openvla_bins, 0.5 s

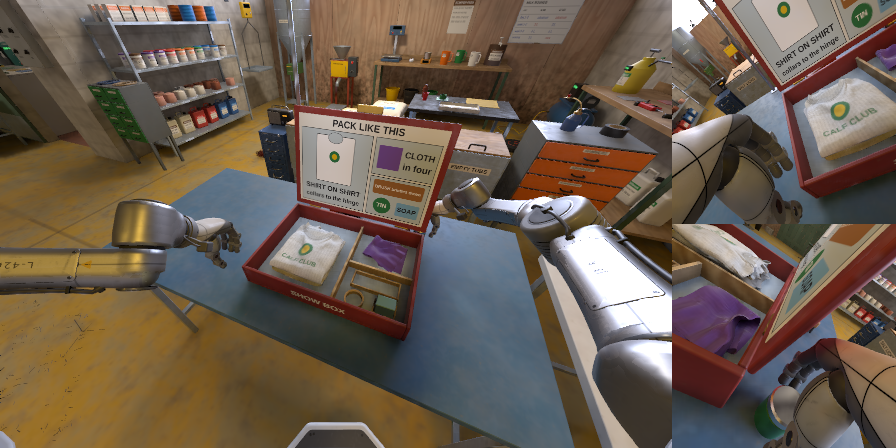R 329 28 879, -3 77 64, -87 -34 37, 68, tips 12 9 134, 26 93 136, 7 93 135, -11 43 71. L -281 83 587, -1 74 67, -17 66 -73, 35, tips 14 -25 134, 24 -76 135, 6 -77 136, -12 -77 131. Base. Head 0 42. Camera 649, 0 -74 -67

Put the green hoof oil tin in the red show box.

128 128 128 128 128 128 136 129 133 128 128 122 128 128 121 128 128 128 128 128 128 128 128 128 128 87 128 128 128 128 128 128 128 128 128 128 128 128 128 128 128 128 128
